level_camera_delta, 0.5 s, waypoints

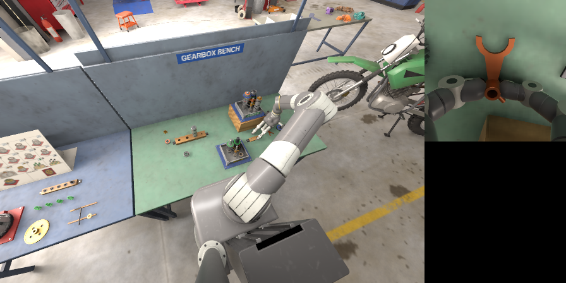R 428 888 672, -1 100 -1, -85 -1 -53, 11, tips 0 -22 157, 30 126 155, 0 13 159, -30 122 159. Base. Head -19 58. Camera 892, 0 84 54, 100 0 0

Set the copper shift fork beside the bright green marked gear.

R497472497501502499489t500510496i500490508m500485493r500485510 B500500499 E500500
